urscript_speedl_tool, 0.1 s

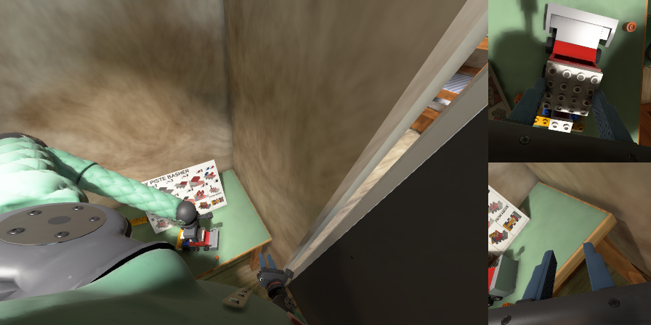R 97 840 220, -18 39 90, 89 45 -1, 35. L -227 798 311, 2 100 0, 4 0 -100, 57. Base. Head 25 45. Camera 915, 0 71 70, 100 0 0

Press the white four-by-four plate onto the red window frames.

speedl(in_tool([0.000, 0.000, 0.000, 0.00, 0.00, 0.00]), a=5) # right
rq_move(175) # right
speedl(in_tool([0.000, 0.001, -0.006, 0.01, 0.03, 0.00]), a=5) # left
rq_move(147) # left
set_base([0.000, 0.000, 0.00])
set_head([0.00, 0.00])
